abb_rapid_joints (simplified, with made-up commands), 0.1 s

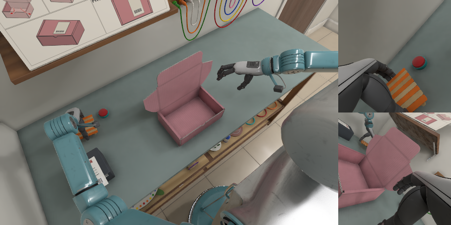R joints 40 78 -41 137 49 -38 32, 458 -215 925, 28 20 -94, 77 54 34, 80, tips 15 0 124, 21 94 126, 4 94 125. L joints 58 34 -24 69 43 -69 -2, 671 354 854, 2 0 -100, -99 15 -2, 86, tips 15 6 124, 21 -95 125, 4 -96 125. Torso joints 241. Base. Camera 174 276 1547, 43 -29 -86, -58 -81 -2
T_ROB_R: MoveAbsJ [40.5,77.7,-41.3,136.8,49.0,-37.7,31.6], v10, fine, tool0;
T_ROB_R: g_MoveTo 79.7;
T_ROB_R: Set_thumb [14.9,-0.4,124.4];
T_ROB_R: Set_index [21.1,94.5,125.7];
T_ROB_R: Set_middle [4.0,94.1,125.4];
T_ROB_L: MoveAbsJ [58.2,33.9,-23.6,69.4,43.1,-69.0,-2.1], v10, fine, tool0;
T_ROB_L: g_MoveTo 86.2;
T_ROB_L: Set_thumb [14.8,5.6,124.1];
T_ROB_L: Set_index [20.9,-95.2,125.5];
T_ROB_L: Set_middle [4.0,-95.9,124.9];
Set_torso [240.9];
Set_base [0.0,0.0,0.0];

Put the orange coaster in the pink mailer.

T_ROB_R: MoveAbsJ [40.5,77.7,-41.3,136.8,48.9,-37.8,31.7], v10, fine, tool0;
T_ROB_R: g_MoveTo 79.6;
T_ROB_R: Set_thumb [15.0,-0.4,124.4];
T_ROB_R: Set_middle [4.1,94.1,125.4];
T_ROB_L: MoveAbsJ [60.9,35.3,-23.0,74.3,44.5,-75.5,-0.5], v300, fine, tool0;
T_ROB_L: g_MoveTo 71.2;
T_ROB_L: Set_thumb [15.1,-9.7,125.9];
T_ROB_L: Set_index [21.3,-86.3,126.6];
T_ROB_L: Set_middle [4.0,-91.3,125.0];
Set_base [-0.2,0.0,0.0];
